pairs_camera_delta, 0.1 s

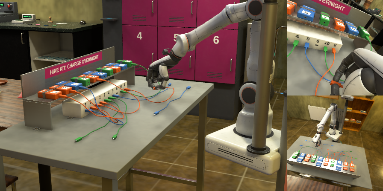R 60 -28 2002, -14 98 16, -65 -21 73, 0, tips 23 54 154, 27 79 157, 9 64 89, -14 60 80, -31 59 73. Base. Camera 1401, 0 -96 -28

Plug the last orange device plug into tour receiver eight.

position x=-3 y=-18 z=+2 rotation rx=+0.3 ry=+7.1 rz=+1.5 thumb thumb_x=+4 thumb_y=+25 thumb_z=-14 index index_x=+4 index_y=-25 index_z=-16 middle middle_x=+0 middle_y=-1 middle_z=+0 ring ring_x=+0 ring_y=+0 ring_z=+0 little little_x=+1 little_y=+0 little_z=+0 | base forward=+0 left=+0 turn_left=+0.0
